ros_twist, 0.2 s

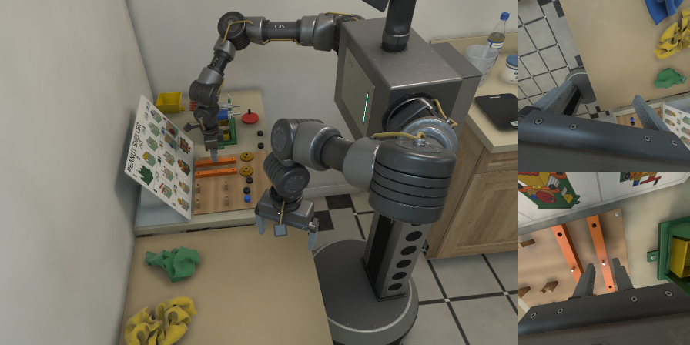R 554 -279 45, 0 0 -100, -7 -100 0, 32. L 400 340 313, 1 0 -100, 84 -54 1, 110. Base. Camera 508 874 1059, -7 -71 -70, -99 16 -6

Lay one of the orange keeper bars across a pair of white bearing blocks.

right_twist: {linear: {x: -0.001, y: 0.000, z: -0.069}, angular: {x: 0.00, y: 0.00, z: 0.00}}
right_gripper: {position: 0.032}
left_twist: {linear: {x: 0.000, y: 0.000, z: 0.000}, angular: {x: 0.00, y: 0.00, z: 0.00}}
left_gripper: {position: 0.110}
cmd_vel: {linear: {x: 0.000, y: 0.000}, angular: {z: 0.00}}
